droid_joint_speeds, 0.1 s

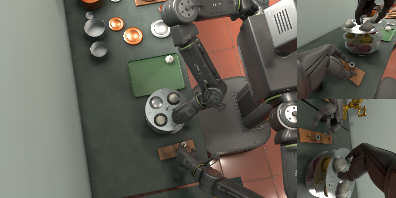R joints 114 -2 -110 120 59 -78 83, 388 92 146, 27 -32 -91, 77 64 0, 26, tips 12 13 104, 12 66 105, 6 36 62, -8 34 55, -18 33 49. L joints 90 85 -114 125 111 -30 -2, 377 218 69, -27 -46 -85, -86 50 0, 17, tips 13 -19 105, 13 -60 105, 5 -37 62, -8 -34 55, -18 -33 50. Torso joints 672. Base. Camera 561 362 1402, -5 -27 -96, -98 20 0

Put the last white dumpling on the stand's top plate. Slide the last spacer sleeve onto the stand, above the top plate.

[0.21, 0.97, 0.04, 0.65, 0.15, 0.45, -0.24, 0.67, 0.000, 0.000, 0.000, 0.000, 0.000, 0.000, 0.000, 0.000, 0.000, 0.000, 0.000, 0.000, 0.000, 0.000, 0.000, 0.02, 0.00, 0.01, 0.01, -0.02, -0.02, 0.04, 0.79, 0.000, 0.000, 0.000, 0.000, 0.000, 0.000, 0.000, 0.000, 0.000, 0.000, 0.000, 0.000, 0.000, 0.000, 0.000, -0.009, 0.000, 0.000, 0.00]
